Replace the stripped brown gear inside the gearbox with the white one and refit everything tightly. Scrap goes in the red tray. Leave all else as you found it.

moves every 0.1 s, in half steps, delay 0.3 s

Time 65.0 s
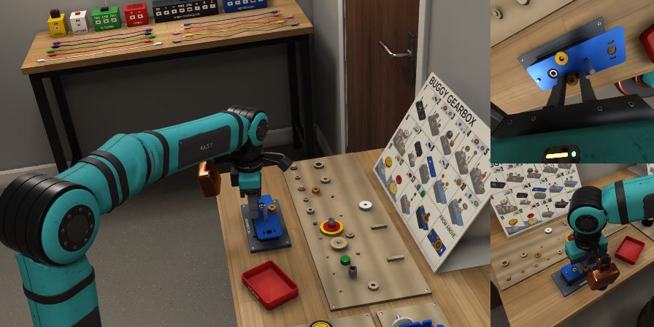C532 R486722545500600500477500403025

R499498498502636499500
R499498499501636499500
R498498499501636498500
R498498499500636500500
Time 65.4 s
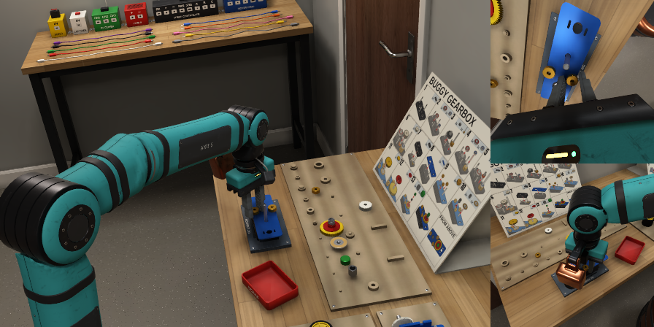C532 R486722545500600500414500449025

R498498500500636500500
R498498498500636500500
R499498498500634500500
R499496498502634499500
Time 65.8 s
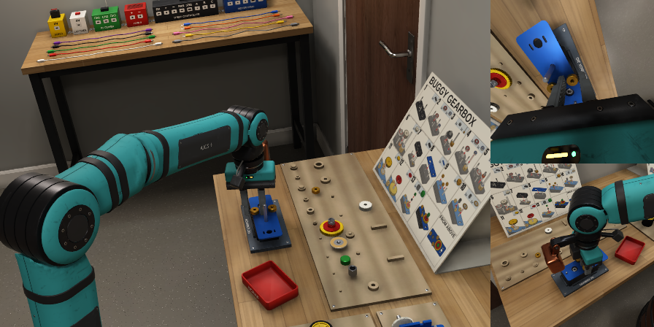C532 R486722545500600500404500528025

R499496498502636499500
R498496499500636500500
R498498499500636500500
R498498499500636500500
